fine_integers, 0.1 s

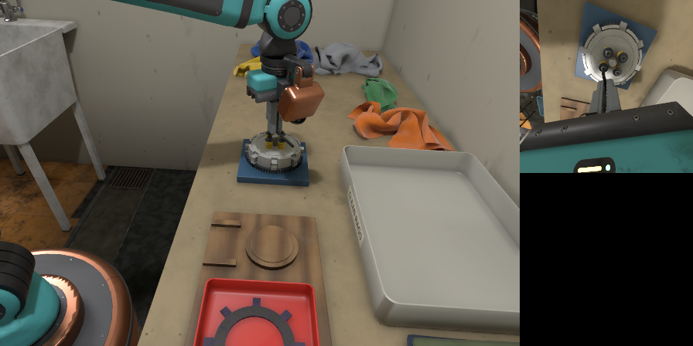R 683 -27 122, 1 -1 -100, 99 11 1, 4. Camera 421 -573 460, 31 73 -61, 93 -37 4
68350,-2687,12207,20901,23247,57,390

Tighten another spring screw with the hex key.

68499,-2695,12330,20075,23968,67,0
